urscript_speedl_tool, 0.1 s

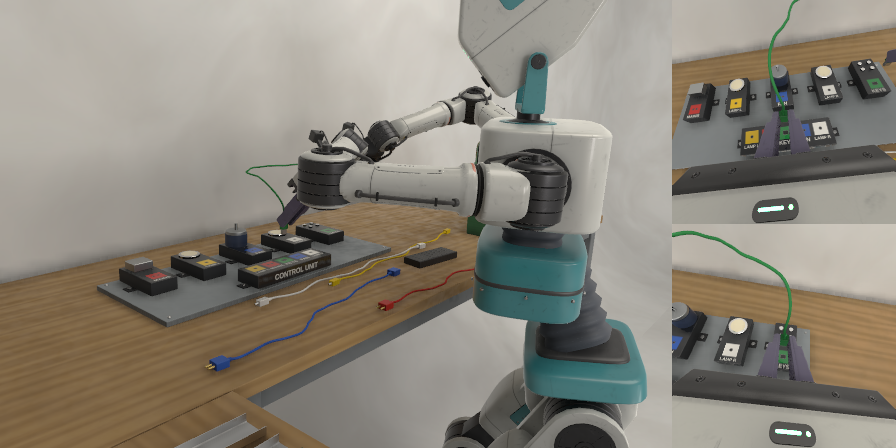R -14 337 1583, -52 71 47, 67 0 74, 15. L -104 334 1319, -52 71 47, 67 0 75, 15. Base. Camera 474, 1 25 97, 100 -3 0

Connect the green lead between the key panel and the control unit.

speedl(in_tool([-0.054, 0.014, 0.031, 0.00, 0.00, 0.00]), a=5) # right
rq_move(255) # right
speedl(in_tool([-0.053, -0.017, 0.032, 0.00, 0.00, 0.00]), a=5) # left
rq_move(255) # left
set_base([0.000, 0.000, 0.00])
